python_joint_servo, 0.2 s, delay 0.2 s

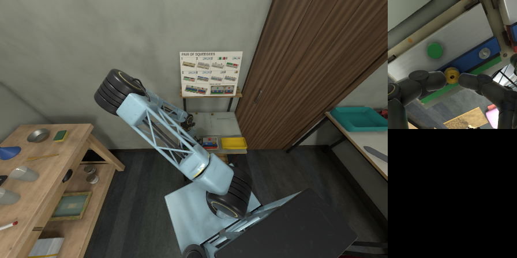R joints -36 57 -47 126 69 37 85, 536 -45 47, -10 -5 -99, -85 -52 11, 15, tips 0 -21 158, 30 95 176, 0 18 161, -30 95 177. Torso joints 611. Camera 8 170 936, 57 -27 -78, -43 -90 0
arm.servo_j([-0.632, 0.990, -0.813, 2.196, 1.212, 0.652, 1.492])
arm.gripper.move(0.015)
arm.move_thumb(0.000, -0.021, 0.158)
arm.move_index(0.030, 0.095, 0.176)
arm.move_middle(0.000, 0.018, 0.161)
arm.move_ring(-0.030, 0.095, 0.177)
torso.move(0.611)

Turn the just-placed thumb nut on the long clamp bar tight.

arm.servo_j([-0.633, 0.989, -0.814, 2.196, 1.208, 0.653, 1.490])
arm.gripper.move(0.016)
arm.move_thumb(0.000, -0.022, 0.158)
arm.move_middle(0.000, 0.019, 0.161)
arm.move_ring(-0.030, 0.095, 0.176)
